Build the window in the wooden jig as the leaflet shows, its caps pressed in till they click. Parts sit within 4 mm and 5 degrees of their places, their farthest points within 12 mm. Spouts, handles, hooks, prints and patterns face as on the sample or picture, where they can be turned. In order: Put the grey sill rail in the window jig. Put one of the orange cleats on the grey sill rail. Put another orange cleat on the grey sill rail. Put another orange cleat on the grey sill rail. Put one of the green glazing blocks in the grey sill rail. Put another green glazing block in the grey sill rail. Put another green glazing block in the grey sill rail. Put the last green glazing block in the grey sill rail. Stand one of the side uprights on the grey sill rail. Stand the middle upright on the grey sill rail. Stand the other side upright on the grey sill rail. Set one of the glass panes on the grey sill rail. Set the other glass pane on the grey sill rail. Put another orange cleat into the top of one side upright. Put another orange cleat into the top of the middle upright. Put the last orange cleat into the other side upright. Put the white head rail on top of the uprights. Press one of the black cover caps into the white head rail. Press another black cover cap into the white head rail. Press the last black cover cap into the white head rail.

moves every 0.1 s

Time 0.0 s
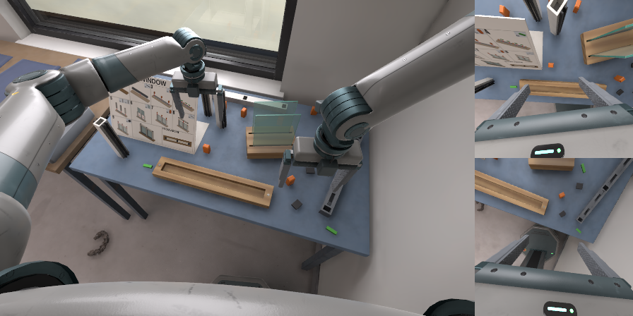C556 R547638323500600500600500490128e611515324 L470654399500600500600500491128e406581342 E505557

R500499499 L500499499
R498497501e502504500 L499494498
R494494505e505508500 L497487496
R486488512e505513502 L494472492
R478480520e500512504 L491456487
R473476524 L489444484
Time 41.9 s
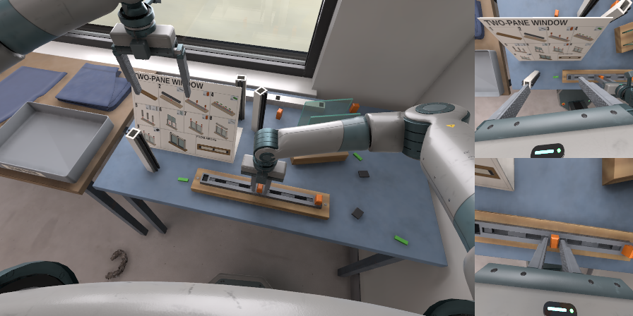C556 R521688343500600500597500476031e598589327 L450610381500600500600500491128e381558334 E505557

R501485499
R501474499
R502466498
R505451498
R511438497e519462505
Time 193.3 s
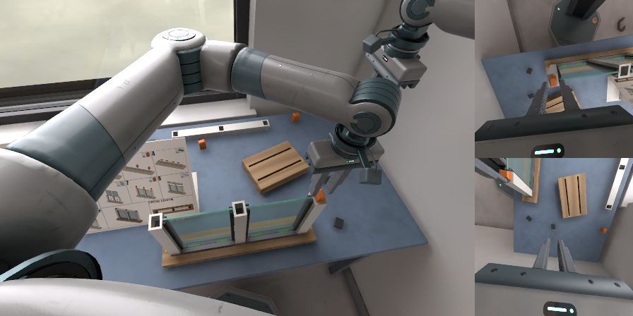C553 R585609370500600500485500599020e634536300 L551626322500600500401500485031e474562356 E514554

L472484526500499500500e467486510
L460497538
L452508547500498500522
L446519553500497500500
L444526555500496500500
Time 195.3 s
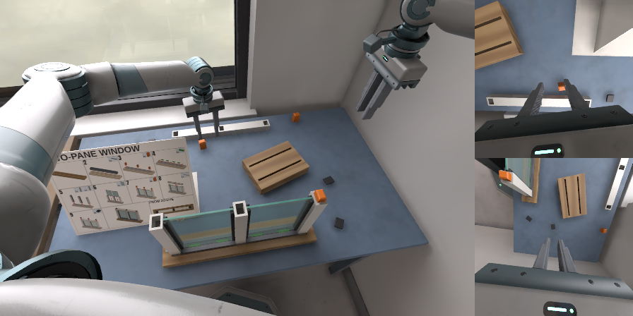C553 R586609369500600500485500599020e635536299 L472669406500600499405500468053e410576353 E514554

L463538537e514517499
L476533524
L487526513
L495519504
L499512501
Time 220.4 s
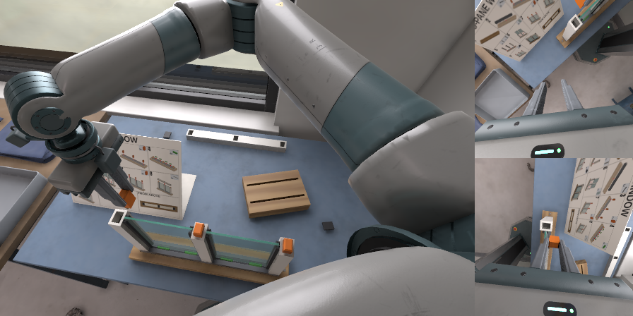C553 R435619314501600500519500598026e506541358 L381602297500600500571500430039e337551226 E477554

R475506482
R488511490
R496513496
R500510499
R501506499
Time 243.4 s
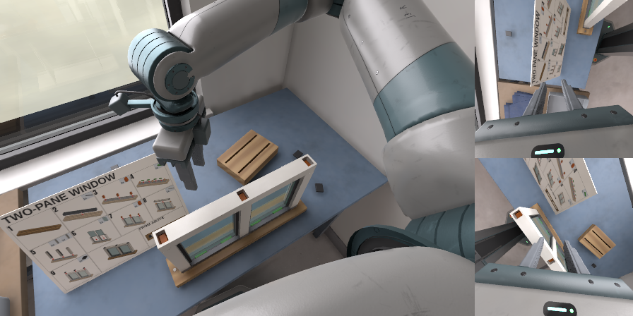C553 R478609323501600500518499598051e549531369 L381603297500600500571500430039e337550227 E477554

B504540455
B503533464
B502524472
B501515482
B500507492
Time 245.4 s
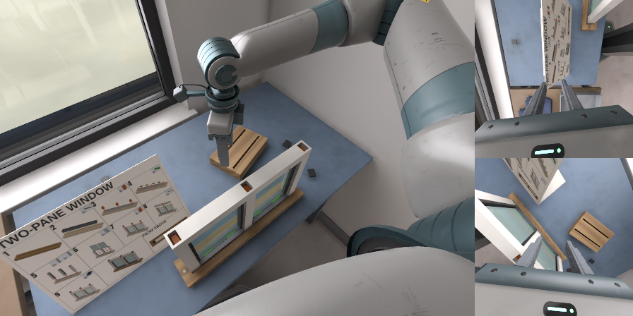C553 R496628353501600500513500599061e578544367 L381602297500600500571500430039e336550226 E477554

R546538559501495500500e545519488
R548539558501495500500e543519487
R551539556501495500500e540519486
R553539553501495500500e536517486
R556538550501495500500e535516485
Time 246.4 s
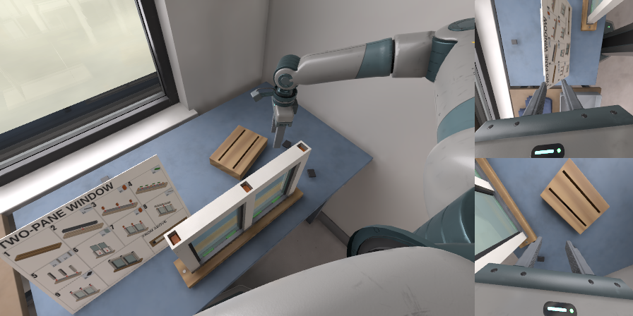C553 R539659391500600500499500600061e608558355 L381603297500600500571500430039e336551226 E477554

R573539501501495500500
R571540490501496500500
R568542478501497500500
R562544471500497500500
R551543469
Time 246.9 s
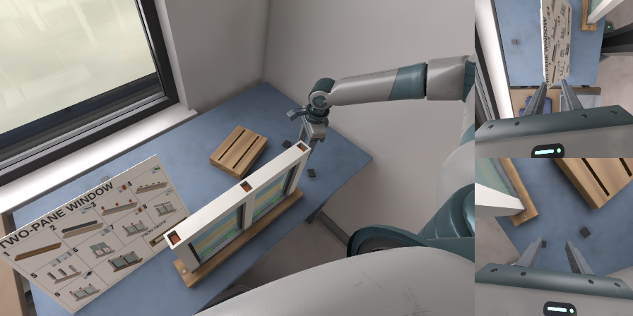C553 R566676388500600500494500600061e623563344 L381603297500600500571500430039e336551226 E477554

R539540472
R524533481e505508494
R512526489
R504517496
R501511498
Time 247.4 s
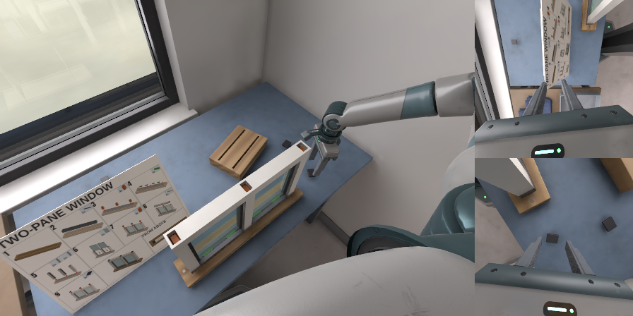C553 R576689381500600500492500600061e626566340 L380602297500600500571500430039e336551226 E477554

hold
R501503498
hold
hold
R500499499
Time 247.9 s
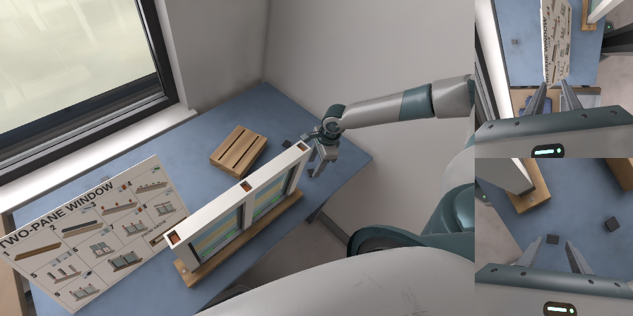C553 R576691380500600500492500600061e626567340 L381602297500600500571500430039e336551226 E477554

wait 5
R499498499
hold
hold
R500499499
hold
hold
R501503498
R501508498
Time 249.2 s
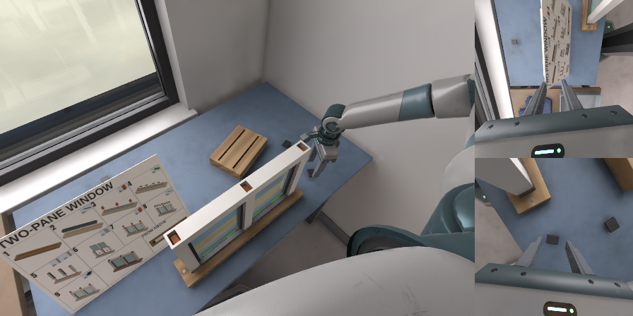C553 R576691380500600500492500600061e626567340 L381602297500600500571500430039e336551226 E477554

R501514497
R501518497
R500518497
R500515497
hold
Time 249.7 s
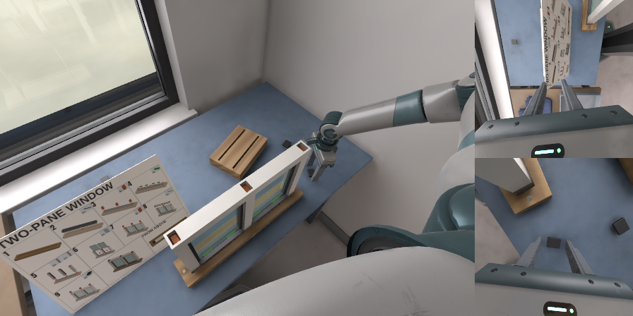C553 R576698379500600500492500600061e624570341 L381602297500600500571500430039e336551226 E477554

hold
hold
R500499499500500500460
R500499499500500500460
R500499499500500500460
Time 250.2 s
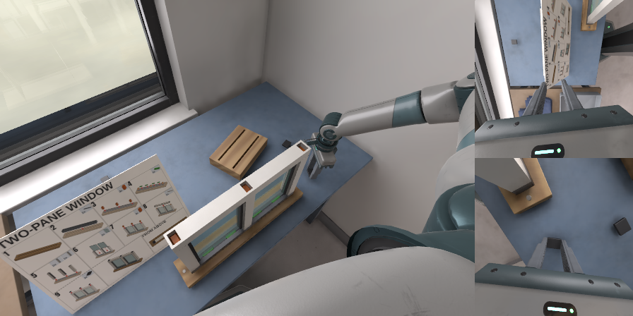C553 R576698379500600500492500600035e623571341 L381602297500600500571500430039e336551226 E477554

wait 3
R500492499
R500483499
R500465499500499500500
R500448499500497500500
R497432497500492500500
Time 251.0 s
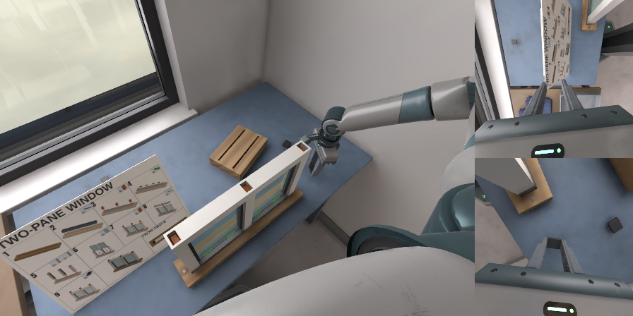C553 R576690379500600500491500600035e627567339 L381602297500600500571500430039e336551226 E477554

R495423495500488500500e522468484
R491419491500484500500e520469484
R487417489500482500500e517472485
R482419485499481500500e513477488
R478420481499481500500e510478491
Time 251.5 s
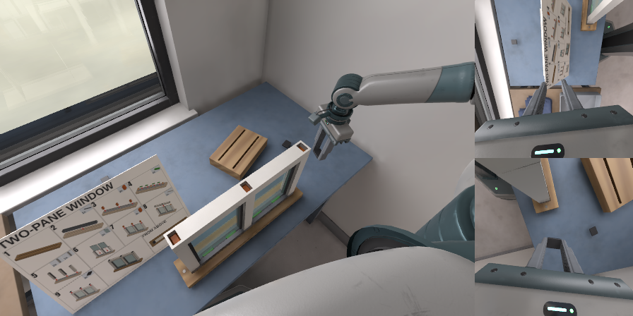C553 R572660377500600501472499596035e636555332 L381603297500600500571500430039e336551226 E477554

R473423478499481499500
R470426474500482499500
R465429471500482499500
R462432468499482500500
R460438468499484500500
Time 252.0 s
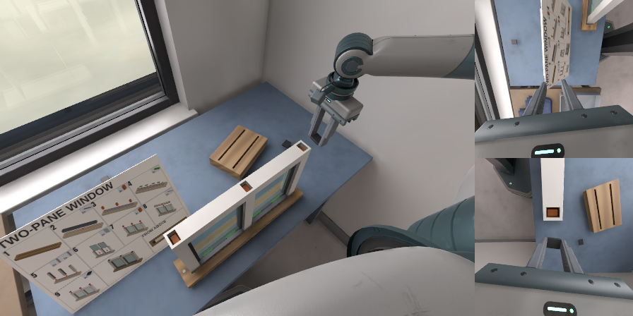C553 R560631367500600501449499586035e636548332 L381602297500600500571500430039e336551226 E477554

R462446469499487500500
R467460473499491500500e480483520
R474476478
R483493485
R491505491
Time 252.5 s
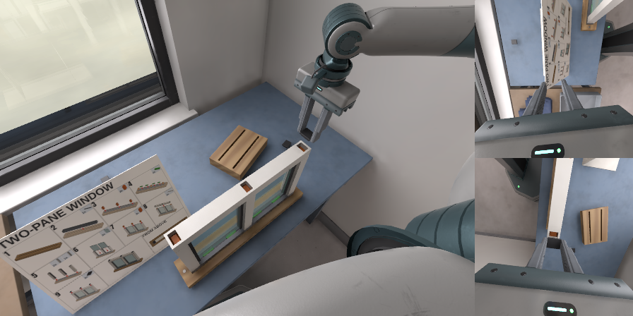C553 R548616358500600500439500579035e630543338 L381603297500600500571500430039e336551226 E477554

R497510496
R500509498
R500506499
hold
hold
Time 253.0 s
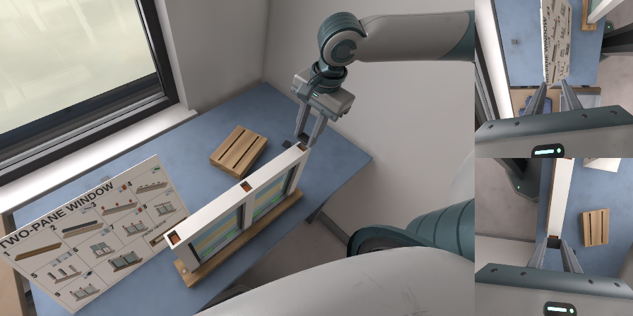C553 R547619357500600500439500579035e629544339 L381603297500600500571500430039e336551226 E477554

hold
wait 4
R501501498
R501503497
R501507497
R501511498
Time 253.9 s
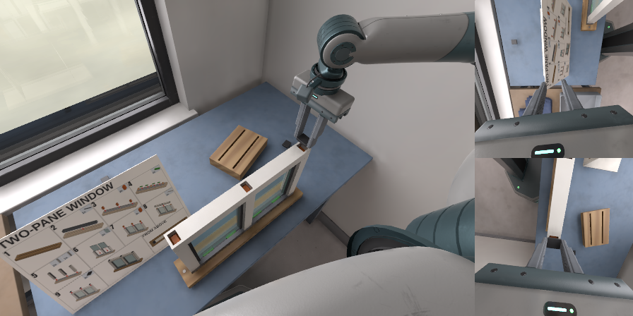C553 R547620357500600500439500579035e630544339 L381603297500600500571500430039e336551226 E477554

R501515498
R501516499
R501517499
R500515499
R500512499
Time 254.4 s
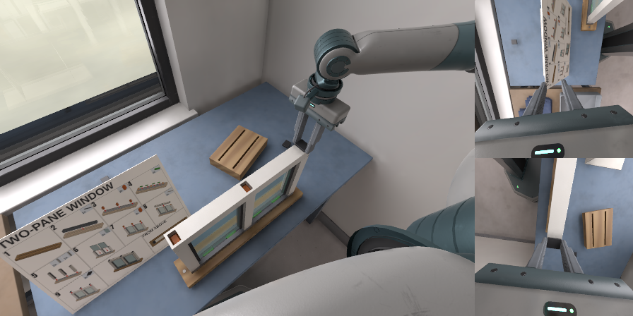C553 R547627357500600500439500579035e629547339 L381603297500600500571500430039e336551226 E477554

hold
hold
hold
R501503499
R501500499
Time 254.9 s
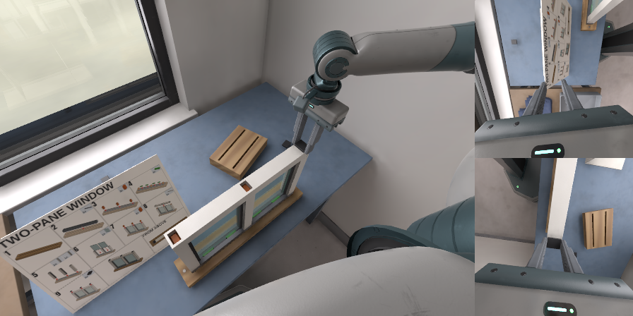C553 R547627357500600500439500579035e629547340 L380603298500600500571500430039e336551227 E477554

R501499499
R501499499500500500513
hold
hold
hold
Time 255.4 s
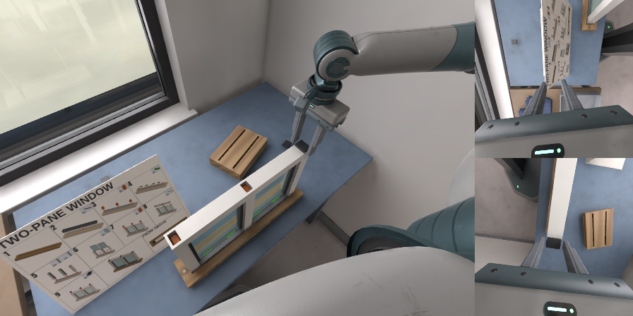C553 R547627357500600500439500579048e629547339 L381603297500600500571500430039e336551226 E477554

hold
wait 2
R500492500
R500485501
R501479507
R503479516
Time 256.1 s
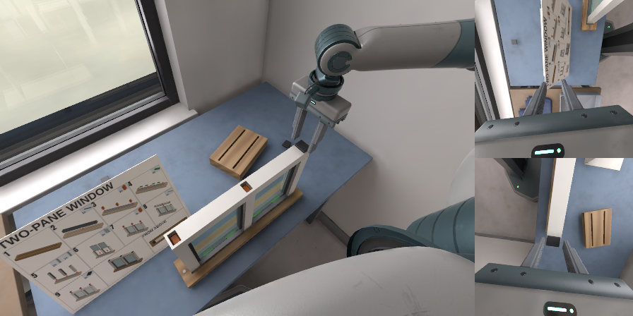C553 R547623357500600500439500579048e629546339 L381603297500600500571500430039e336551226 E477554

R505489530500499500500
R506502543500498500500e494496506
R508518555500496500500
R509530564501495500506
R510539568501494500500
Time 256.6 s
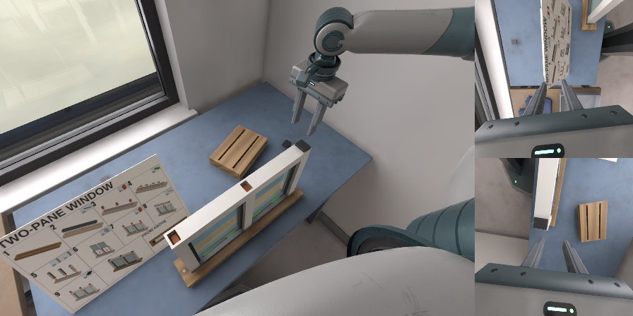C553 R549624374500600499436501577052e627545342 L381602297500600500571500430039e336551226 E477554

R510545569501493500500
R510550567501493500500
R509553563501493500500
R509557557502493500500e469522522
R507559551502493500500e466524522
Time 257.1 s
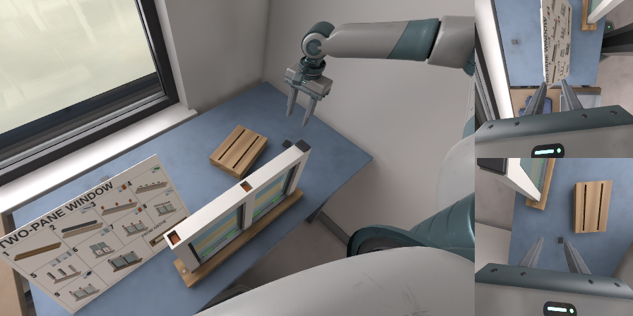C553 R553644400500600498430501571054e617552349 L381602297500600500571500430039e336550226 E477554

R507564544502493500500e464528521
R505568538502494500500e463533519
R505572530502494500500
R504572524502495500500
R503568516501496500500
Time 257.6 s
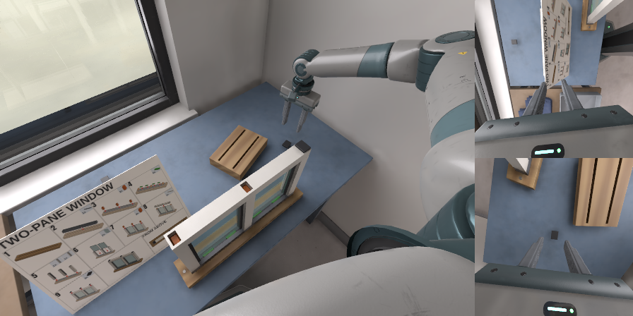C553 R556670415500600499424500565054e604565356 L381603297500600500571500430039e336551226 E477554

R502561509501497500500
R501549503
R500536501
R499522500e487513502
R500513499
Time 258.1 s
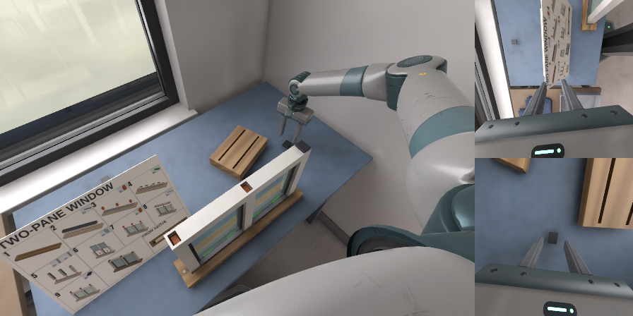C553 R556689418500600499422500563054e596576357 L381603297500600500571500430039e336551226 E477554

hold
R500503499
hold
hold
hold
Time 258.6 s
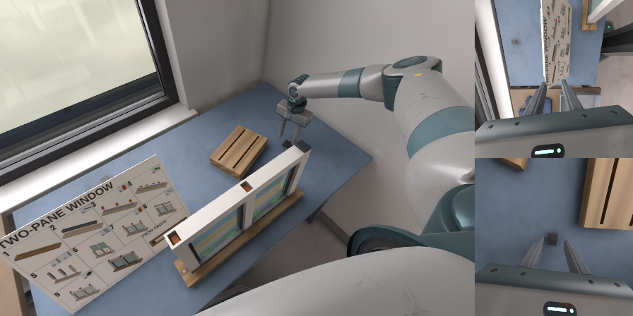C553 R556691418500600500422500563054e595577358 L381602297500600500571500430039e336550226 E477554

hold
R501502498
R502507498
R503513498
R503517498
R502516498
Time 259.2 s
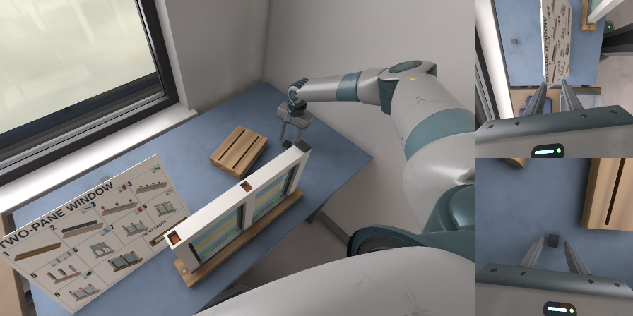C553 R557695418500600500422500563054e594579358 L381602297500600500571500430039e336550226 E477554

R501513498
R500508498
hold
hold
R501499499500500500460
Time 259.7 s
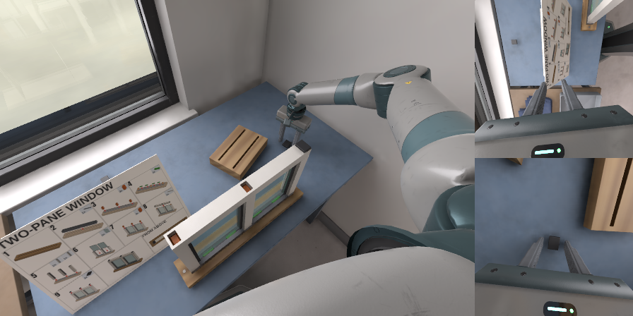C553 R557698417500600500422500563054e593581357 L381602297500600500571500430039e336551226 E477554

R501499499500500500460
R500499499500500500460
R500499499500500500490
R500499499500500500490
R500499499500500500490
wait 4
R500492499
R498484497
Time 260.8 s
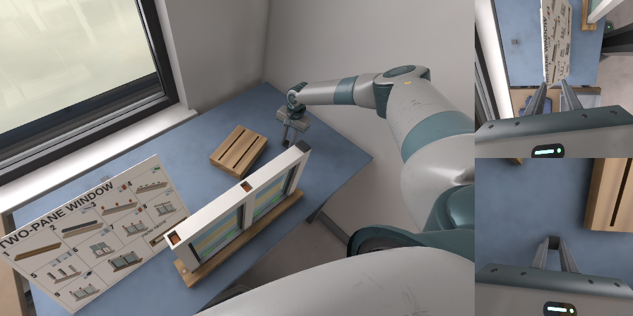C553 R557698417500600500422500563027e592581357 L381602297500600500571500430039e336551226 E477554

R489472491500499500500
R477464483500498500500e508475504
R462458472500495500500
R452454464500492500500
R445454457499487500500
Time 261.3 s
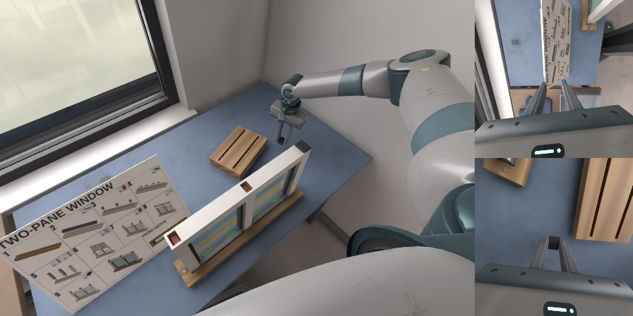C553 R547685411500600500420500560027e597572358 L381603297500600500571500430039e336551226 E477554

R443455454499484500500e493477508
R443457451499481500500e489477509
R444459449499479500500
R445459446499477500500
R446460445499476500500
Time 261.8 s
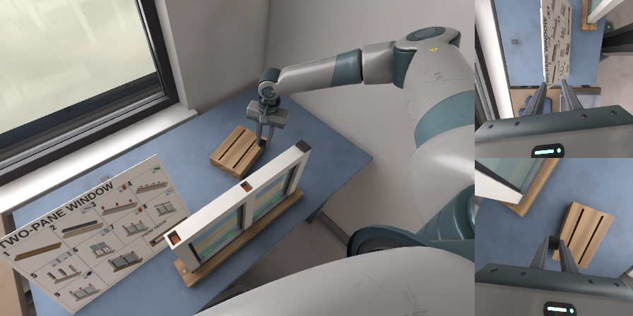C553 R524668393500600500407500538027e594563361 L381602297500600500571500430039e336551226 E477554

R448460443499477500500
R449460442500477500500e470482512
R451460440499477500500e467481512
R453460439499477500500e463480512
R456460437499477500500
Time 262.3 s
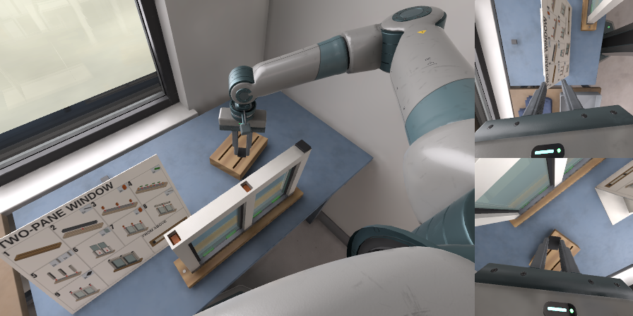C553 R504653370500600500400500507027e583556366 L381602297500600500571500430039e336551226 E477554

R457460436499477500500
R459460435500477501500
R461460434499477500500
R463460432499477500500
R466460431499477500500e441477503
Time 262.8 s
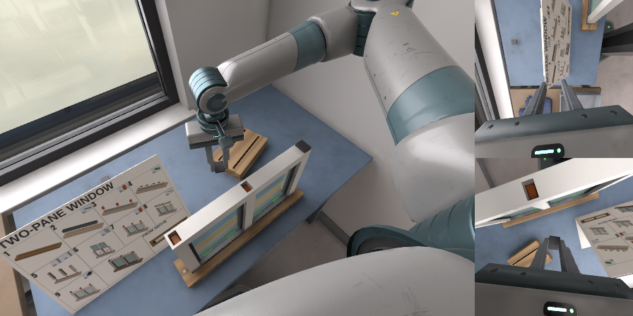C553 R487637345500600500403500475027e565549369 L381603297500600500571500430039e337551226 E477554

R468460430500477500500e439474501
R470461429499477500500e436473497
R472462428499479500500
R474463427499481500500
R477466428499485500500
